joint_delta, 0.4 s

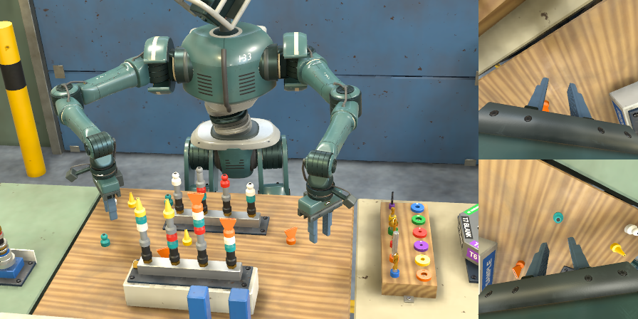R joints 87 50 -89 85 -92 89 -84, 521 -299 108, 0 -1 -100, -87 -48 1, 36. L joints 89 26 -94 45 -87 86 -119, 628 266 106, 0 -1 -100, 67 -74 1, 36. Torso joints 440. Base. Camera 2057 207 1179, -86 -8 -51, -6 100 -6

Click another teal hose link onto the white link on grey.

R465508462450491430445500 L501501500502500501501500 T499
